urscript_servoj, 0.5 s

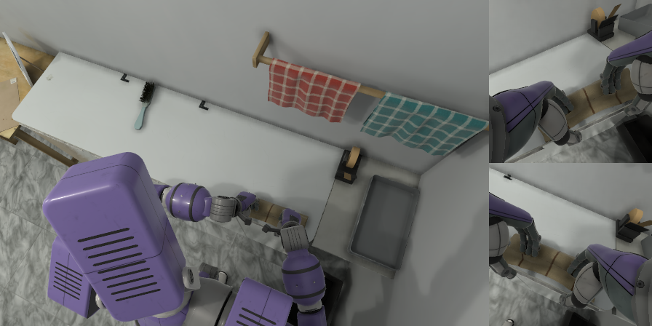R joints 12 33 -19 128 26 -82 42, 333 -144 837, -25 25 -94, 96 -2 -26, 44, tips 15 17 124, 21 77 126, 4 76 125, -13 77 122. L joints 55 27 -76 118 21 -84 87, 335 -37 839, -25 -24 -94, -97 1 25, 45, tips 15 -17 124, 21 -77 125, 4 -77 125, -13 -77 121. Torso joints 485. Base. Camera 144 -190 1965, 30 21 -93, 39 -92 -8
servoj([0.2066, 0.5731, -0.3257, 2.2311, 0.4498, -1.4253, 0.7250]) # right
rq_move(137) # right
set_thumb([0.015, 0.017, 0.124]) # right
set_index([0.021, 0.077, 0.126]) # right
set_middle([0.004, 0.076, 0.125]) # right
set_ring([-0.013, 0.077, 0.122]) # right
servoj([0.9551, 0.4655, -1.3345, 2.0633, 0.3640, -1.4590, 1.5132]) # left
rq_move(136) # left
set_thumb([0.015, -0.017, 0.124]) # left
set_index([0.021, -0.077, 0.125]) # left
set_middle([0.004, -0.077, 0.125]) # left
set_ring([-0.013, -0.077, 0.121]) # left
set_torso([0.485])
set_base([0.000, 0.000, 0.0000])

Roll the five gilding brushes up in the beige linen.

servoj([0.2006, 0.5738, -0.3261, 2.2339, 0.4484, -1.4236, 0.7260]) # right
set_middle([0.004, 0.077, 0.125]) # right
set_ring([-0.013, 0.078, 0.122]) # right
servoj([0.9515, 0.4653, -1.3364, 2.0627, 0.3621, -1.4587, 1.5143]) # left
rq_move(135) # left
set_index([0.021, -0.076, 0.125]) # left
set_middle([0.004, -0.077, 0.126]) # left
set_ring([-0.012, -0.076, 0.121]) # left
set_base([0.000, 0.000, -0.0002])
